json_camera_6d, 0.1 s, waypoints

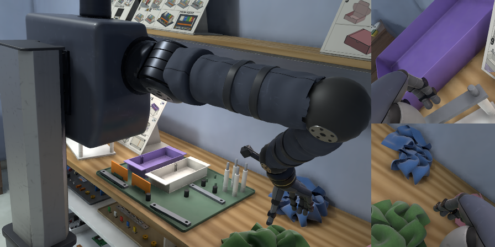R 263 244 929, -8 95 31, 78 -14 61, 96, tips 15 -12 123, 21 106 124, 4 106 125, -13 107 122, -28 104 102. L -520 -39 1705, -6 94 34, 54 32 -78, 33, tips 15 -23 125, 23 -70 125, 6 -70 125, -10 -40 64, -22 -39 58. Base. Camera 653, 8 -95 -31
{"right": {"position": [0.263, 0.244, 0.929], "rotation": [-0.619, -0.291, 0.729, 0.781, -0.139, 0.608], "gripper": 0.096, "thumb": [0.015, -0.012, 0.123], "index": [0.021, 0.106, 0.124], "middle": [0.004, 0.106, 0.125], "ring": [-0.013, 0.107, 0.122], "little": [-0.028, 0.104, 0.102]}, "left": {"position": [-0.520, -0.039, 1.705], "rotation": [0.839, -0.132, 0.528, 0.540, 0.317, -0.779], "gripper": 0.033, "thumb": [0.015, -0.023, 0.125], "index": [0.023, -0.070, 0.125], "middle": [0.006, -0.070, 0.125], "ring": [-0.010, -0.040, 0.064], "little": [-0.022, -0.039, 0.058]}, "base": [0.000, 0.000, 0.000]}

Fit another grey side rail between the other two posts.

{"right": {"position": [0.264, 0.244, 0.929], "rotation": [-0.630, -0.289, 0.720, 0.773, -0.143, 0.619], "gripper": 0.096, "thumb": [0.015, -0.012, 0.123], "index": [0.021, 0.106, 0.124], "middle": [0.004, 0.106, 0.125], "ring": [-0.013, 0.107, 0.122], "little": [-0.028, 0.104, 0.102]}, "left": {"position": [-0.474, -0.058, 1.673], "rotation": [0.893, -0.095, 0.441, 0.447, 0.323, -0.835], "gripper": 0.032, "thumb": [0.015, -0.023, 0.125], "index": [0.023, -0.070, 0.125], "middle": [0.007, -0.070, 0.125], "ring": [-0.010, -0.040, 0.066], "little": [-0.022, -0.039, 0.059]}, "base": [0.000, 0.000, 0.000]}
